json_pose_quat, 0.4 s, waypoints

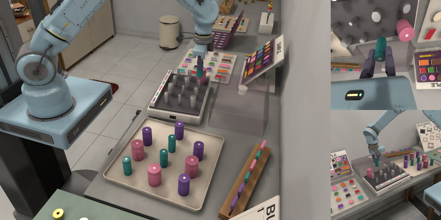R 515 340 160, 1 -1 -100, -6 100 -1, 22. Camera 692 -574 633, -26 75 -61, 94 33 0
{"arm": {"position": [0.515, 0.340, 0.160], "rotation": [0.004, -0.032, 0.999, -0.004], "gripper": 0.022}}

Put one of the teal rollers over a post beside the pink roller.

{"arm": {"position": [0.515, 0.340, 0.114], "rotation": [-0.001, -0.032, 0.999, 0.000], "gripper": 0.000}}
